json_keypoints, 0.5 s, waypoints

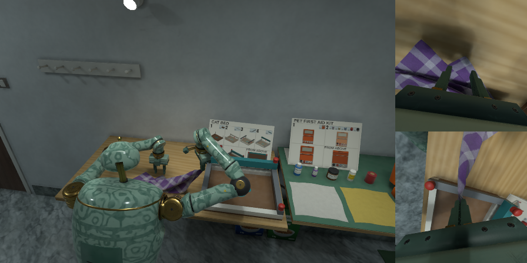R 425 -333 1000, 8 -1 -100, 86 50 7, 2. L 526 -57 854, -1 1 -100, 1 -100 -1, 43. Base. Camera -599 -469 1834, 85 14 -51, 16 -99 0
{"right": {"points": [414.9, -332.1, 1119.3, 415.5, -338.6, 999.0, 434.5, -327.6, 1000.5]}, "left": {"points": [527.5, -57.8, 973.7, 526.2, -88.5, 853.5, 525.3, -25.5, 853.9]}, "base": [0.0, 0.0, 0.000]}

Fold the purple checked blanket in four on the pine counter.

{"right": {"points": [415.0, -331.5, 1119.7, 416.2, -337.6, 999.4, 433.5, -327.6, 1000.8]}, "left": {"points": [527.2, -58.8, 965.5, 527.1, -89.8, 845.3, 525.7, -26.8, 845.6]}}
